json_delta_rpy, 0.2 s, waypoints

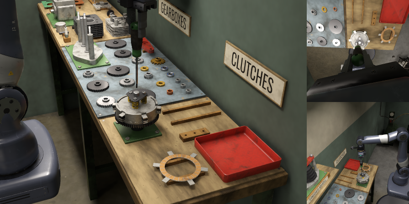R 451 110 320, -1 -1 -100, 32 -95 0, 31. Base. Camera 83 -880 715, 33 79 -51, 92 -39 0

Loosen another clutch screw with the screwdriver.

{"arm": {"position": {"x": -7.2, "y": 2.5, "z": 0.5}, "rotation": {"roll": 0.0, "pitch": 0.0, "yaw": -29.0}, "grip": 0.19}}
